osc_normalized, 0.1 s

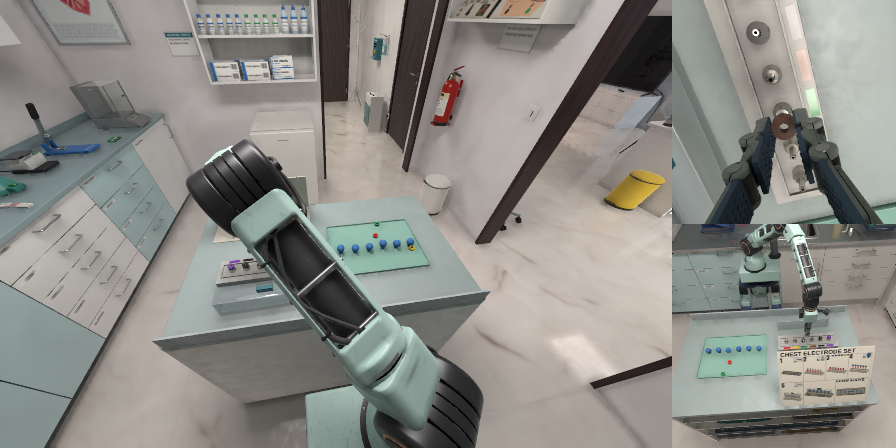R 552 285 983, 0 -1 -100, 100 0 0, 21. Base. Camera 2 122 1572, 72 -11 -68, -16 -99 0

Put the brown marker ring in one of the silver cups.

[-0.010, 0.058, -0.013, 0.000, 0.000, 0.000, 0.78, 0.000, 0.000, 0.000]
